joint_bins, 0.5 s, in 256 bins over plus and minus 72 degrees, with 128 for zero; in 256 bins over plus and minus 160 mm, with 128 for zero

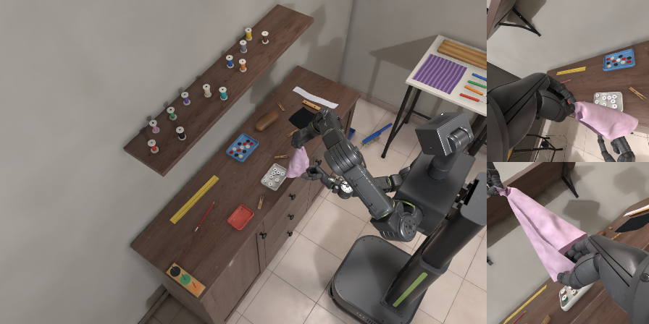R joints 5 3 -44 91 -89 -39 173, 524 43 352, 74 67 -4, 66 -73 17, 17, tips 13 25 104, 20 55 105, 5 55 105, -8 34 55, -18 33 50. L joints 133 2 -133 90 102 -70 114, 554 38 546, 0 0 -100, -77 -64 0, 0, tips 14 -38 102, 20 -47 104, 5 -45 103, -9 -36 47, -18 -35 43. Torso joints 770. Base. Camera 82 909 1903, 38 -41 -83, -80 -60 -7

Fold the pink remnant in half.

128 128 128 128 128 128 128 34 128 132 128 128 125 128 128 124 128 128 128 128 128 128 129 128 128 128 128 128 128 128 0 128 128 128 128 128 128 128 128 128 128 128 128 128 128 128 128 128 128 128
